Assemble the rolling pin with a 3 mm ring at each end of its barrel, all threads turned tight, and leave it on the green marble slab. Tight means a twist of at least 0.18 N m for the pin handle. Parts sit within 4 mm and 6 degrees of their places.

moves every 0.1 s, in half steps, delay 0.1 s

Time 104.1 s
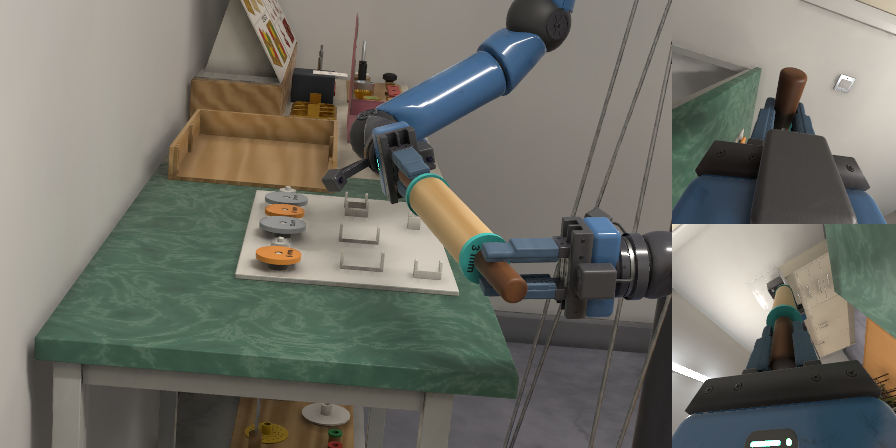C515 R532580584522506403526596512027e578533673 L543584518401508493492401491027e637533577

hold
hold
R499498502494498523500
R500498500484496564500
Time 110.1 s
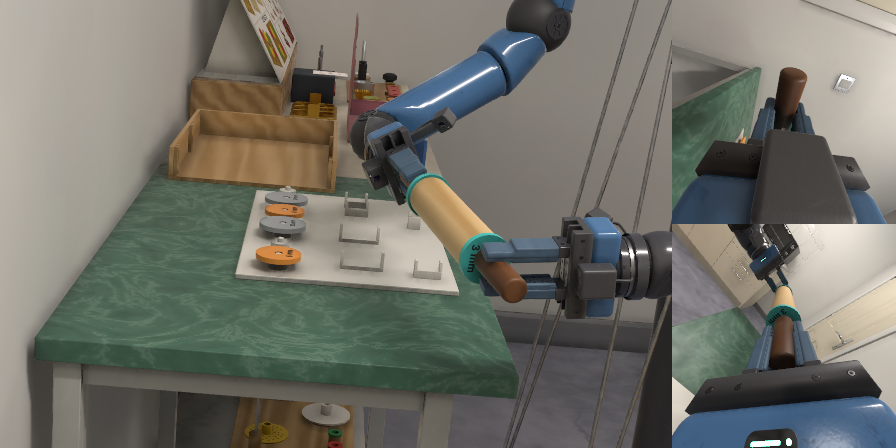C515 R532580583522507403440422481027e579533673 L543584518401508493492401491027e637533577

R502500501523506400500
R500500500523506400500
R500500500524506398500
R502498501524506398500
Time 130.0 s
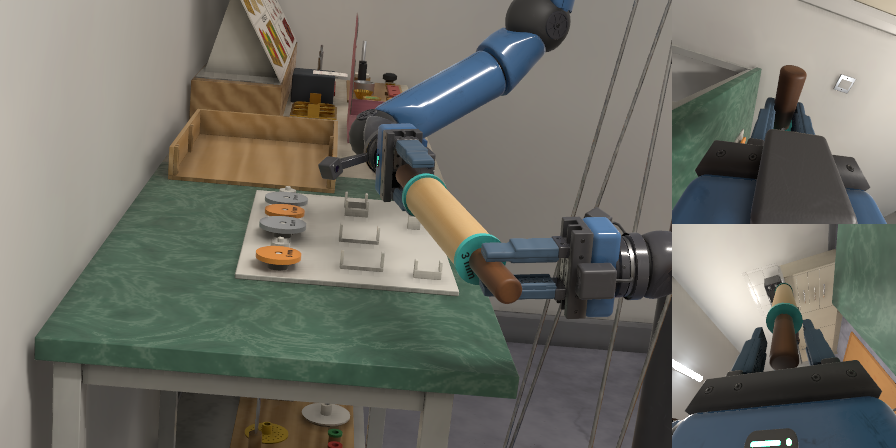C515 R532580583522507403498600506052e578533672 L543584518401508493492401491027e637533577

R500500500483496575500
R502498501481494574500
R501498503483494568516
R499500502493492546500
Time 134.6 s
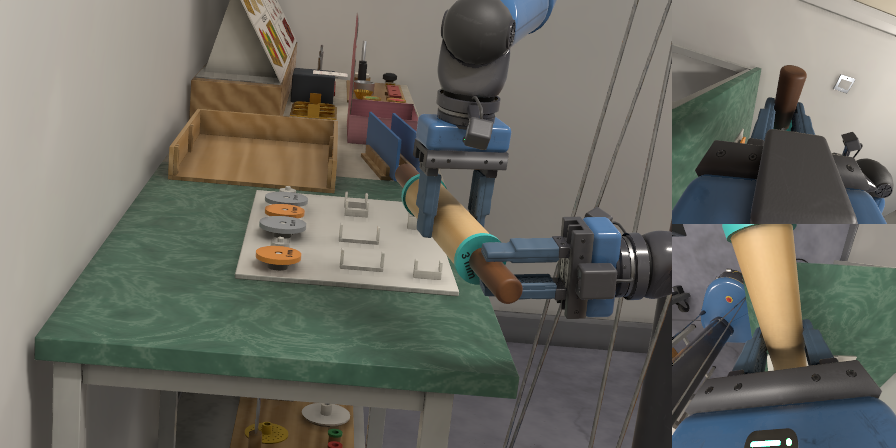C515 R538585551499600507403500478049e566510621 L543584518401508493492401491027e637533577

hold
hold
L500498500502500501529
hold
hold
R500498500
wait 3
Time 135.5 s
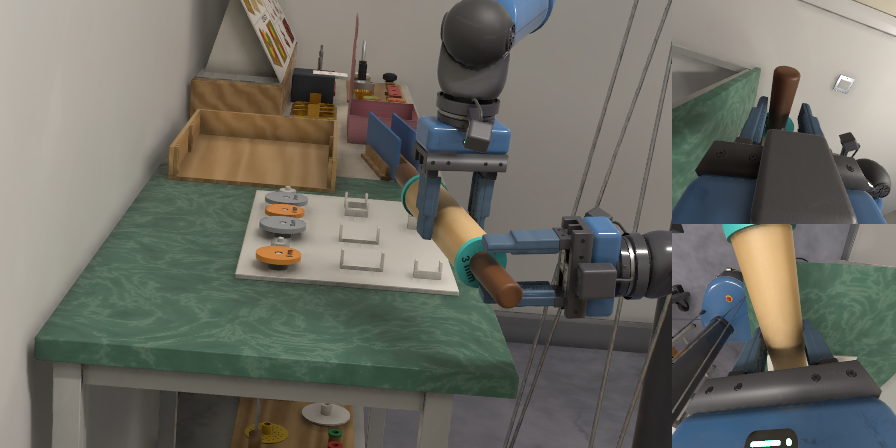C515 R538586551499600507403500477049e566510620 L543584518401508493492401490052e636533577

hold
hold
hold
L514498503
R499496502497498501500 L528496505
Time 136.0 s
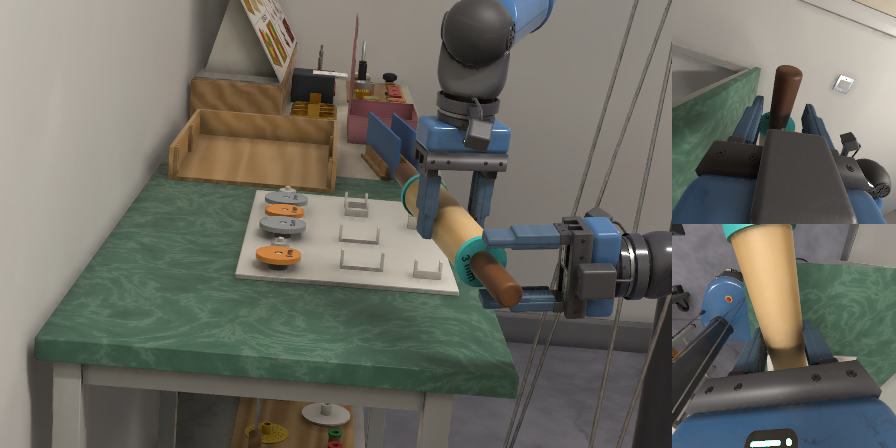C515 R538585551499600507403500477049e566510620 L544584518401508493492401490056e637533578

R492502506497492503500 L549496506
R483510513495484503500 L565494507
R470516519492476504500 L565494507
R459522526492470506500 L555494506
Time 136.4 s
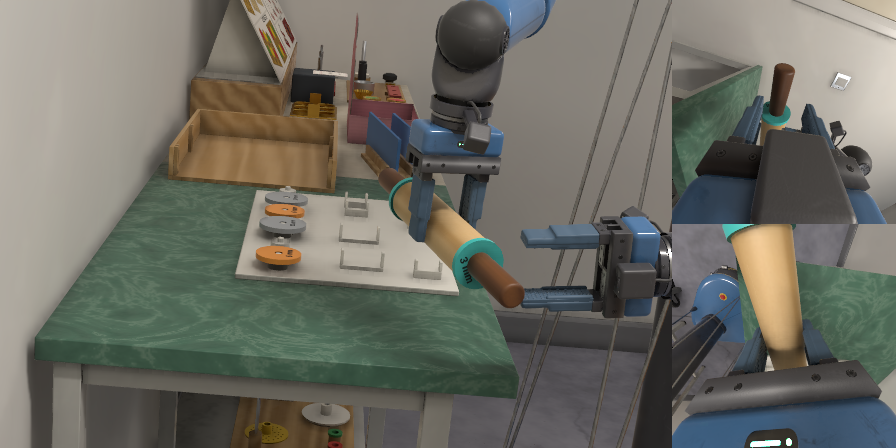C515 R535587553497600504405498468049e566512622 L555583519401508493492401490056e640533583

R454526529491466508500 L530496504
R457528528489464507500 L508498501
R457526526489466507500
R457526526491466508500
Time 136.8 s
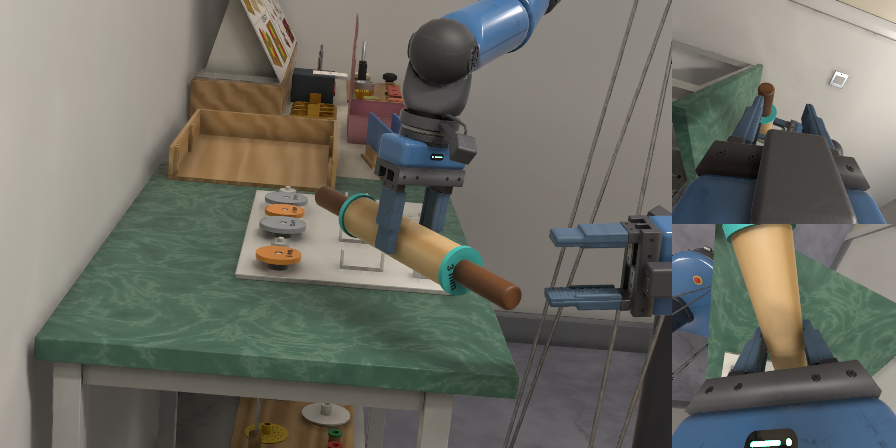C515 R525594559491600496417490445049e565517631 L561583520401508493492401490056e641533586

R457524526491466508500
R459526528492466506500
R459524528490466505500
R459526528489466507500
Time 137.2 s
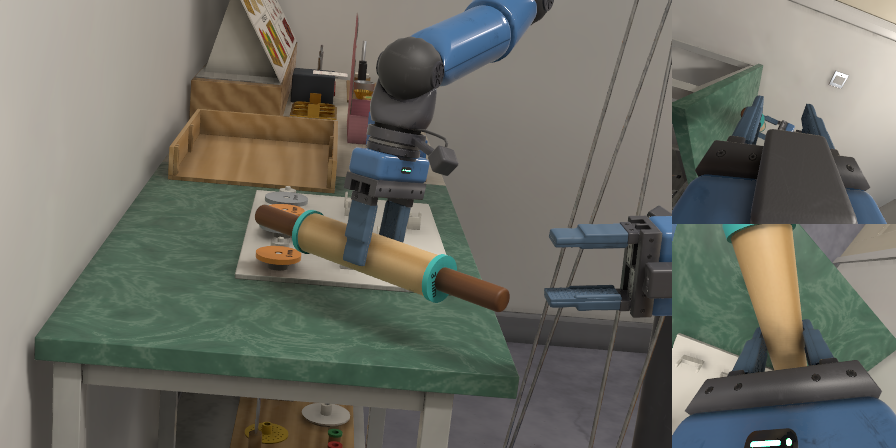C515 R516601565489598487436482425049e563521638 L561583520401508493492401490056e641533586

R457524526491468508500
R462526525492470506500
R470528519492476504500
R482530515495484503500
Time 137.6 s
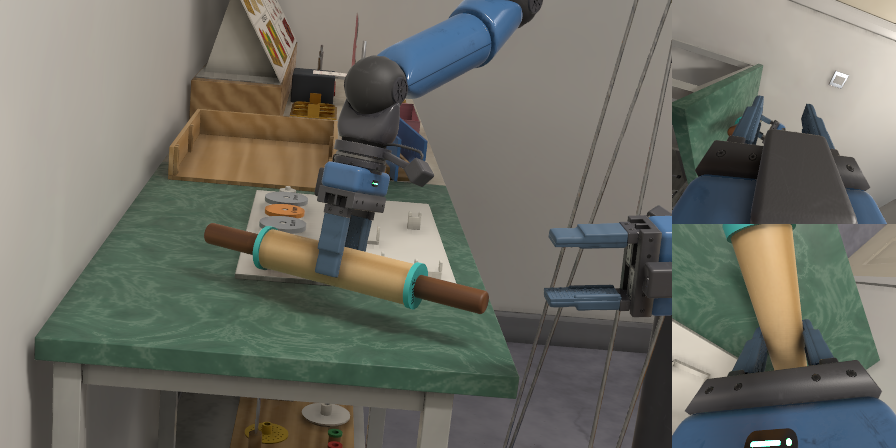C515 R507607571488597477457474414049e561522643 L560583520401508493492401490056e641533586

R492526506497492501500
R497524501
R500518500
R502510501
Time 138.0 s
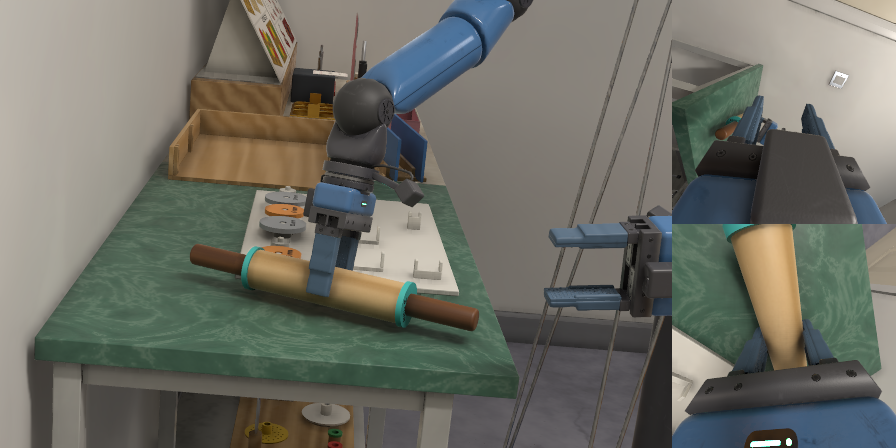C515 R505615572488596475462473412049e557520641 L561583520401508493492401490056e641533586

R502504501
hold
hold
hold
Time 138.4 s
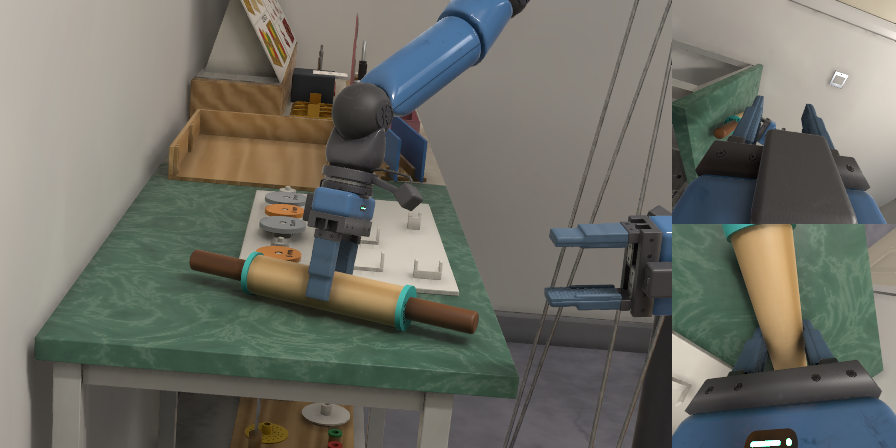C515 R505615572489596475462472412049e556519640 L561583520401508493492401490056e641533586

hold
hold
L501500498
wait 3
R501502503502498501527
hold
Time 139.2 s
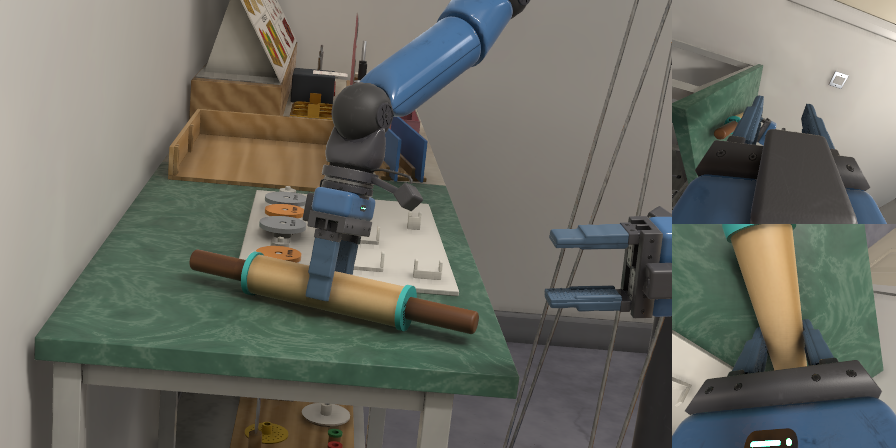C515 R505615572489596475462472412049e556520640 L561583519401508493493401490056e641533586

hold
R500500500499500502500
hold
hold
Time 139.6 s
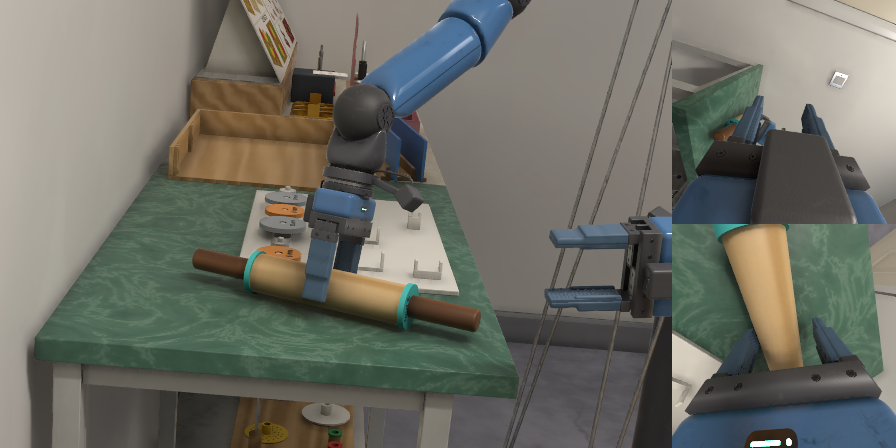C515 R505615572488596475462472412076e556520640 L561583519401508493492401490056e641533586

hold
R500500500
hold
hold
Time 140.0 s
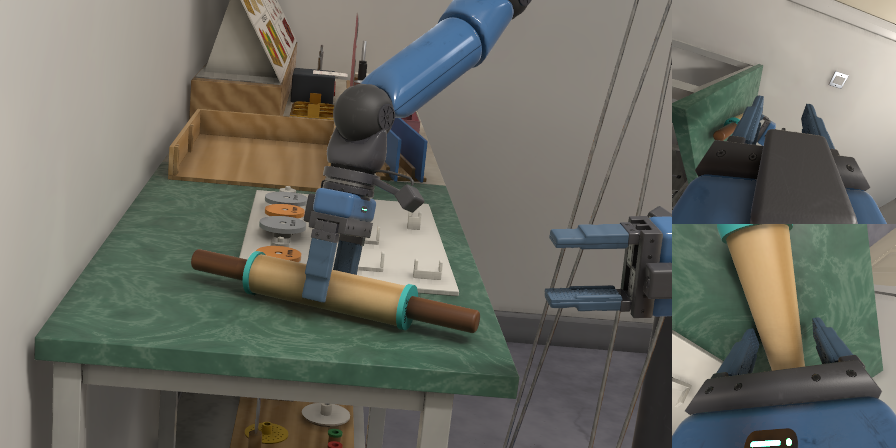C515 R505615572488596475462472412076e557520641 L561583519401508493492401490056e641533586

hold
R501490503
R503476505
R504460512
R508444515
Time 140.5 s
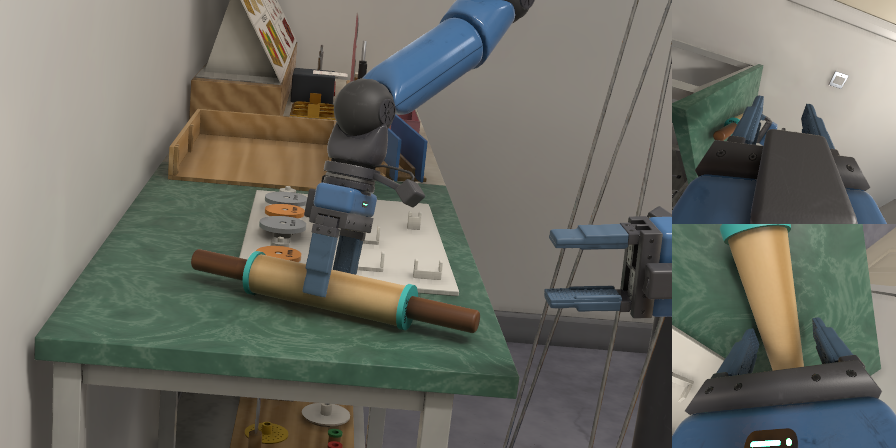C515 R505613572488596475462472412076e558521643 L561583519401508493492401490056e641533586

R508430520
R508426520
R508442515
R505464510
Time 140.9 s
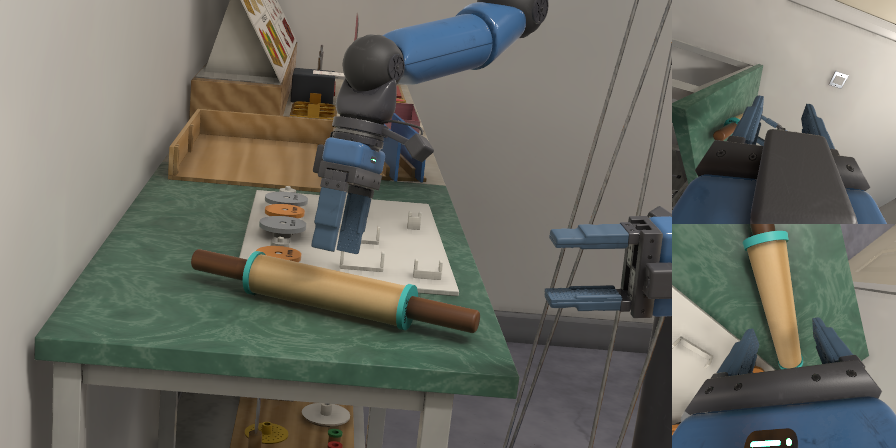C515 R507597577488596474462472412076e566527652 L561583519401508493493401490056e641533586

R501484504
R500496500
hold
hold
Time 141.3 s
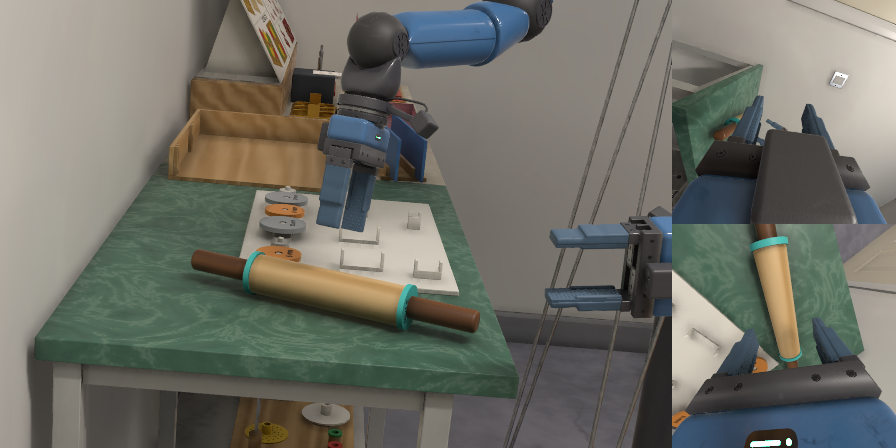C515 R507594578488596475462472412076e566527653 L561583519401508493493401490056e641533586

hold
hold
hold
hold
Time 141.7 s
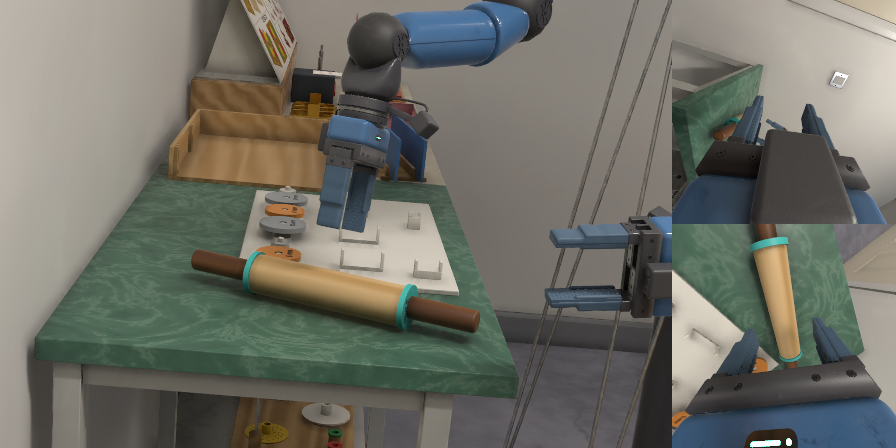C515 R508594578488596475462472412076e566527653 L561583519401508493493401490056e641533586

hold
hold
hold
hold
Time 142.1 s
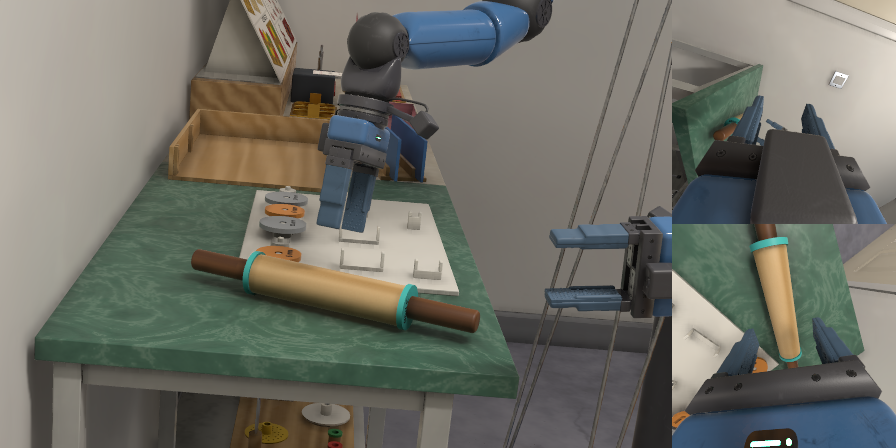C515 R508594577488596475462472412076e566527653 L561583519401508493492401490056e641533586

done
